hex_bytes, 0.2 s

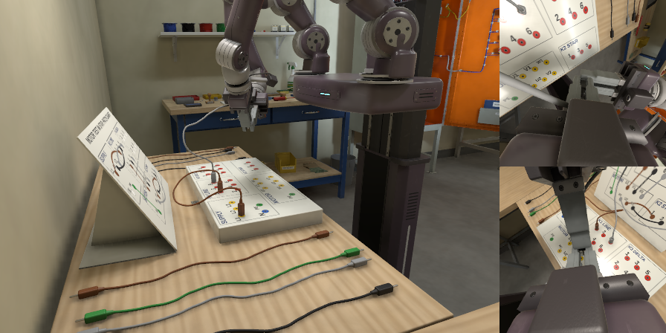R -9 192 988, -16 58 -80, -98 0 19, 12. L -15 173 969, 12 82 56, 16 -58 80, 12. Base. Camera 1210, -1 31 95, 100 3 0

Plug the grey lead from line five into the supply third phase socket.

800800800800800800FFF800800800800800800FFF800800800
